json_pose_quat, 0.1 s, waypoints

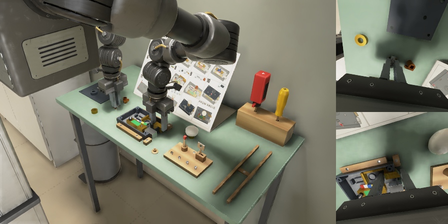R 408 -65 30, 1 1 -100, 0 -100 -1, 44. L 399 174 23, 0 0 -100, 100 -1 0, 11. Base. Camera -173 -649 659, 60 56 -57, 68 -74 0
{"right": {"position": [0.408, -0.065, 0.030], "rotation": [0.003, -1.000, 0.001, -0.007], "gripper": 0.044}, "left": {"position": [0.399, 0.174, 0.023], "rotation": [0.003, 0.709, 0.705, 0.000], "gripper": 0.011}, "base": [0.000, 0.000, 0.000]}

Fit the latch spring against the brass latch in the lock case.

{"right": {"position": [0.405, -0.076, 0.062], "rotation": [-0.004, -1.000, 0.001, -0.008], "gripper": 0.041}, "left": {"position": [0.399, 0.159, 0.048], "rotation": [0.000, 0.707, 0.707, 0.000], "gripper": 0.000}}
